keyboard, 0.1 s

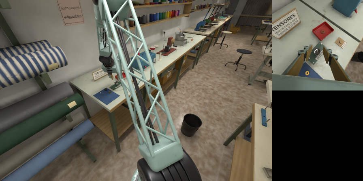R -205 620 982, 5 86 50, 100 0 -10, 53. Camera 1607, 0 62 78, 100 0 0

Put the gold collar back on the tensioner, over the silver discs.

> a6 r2 s14
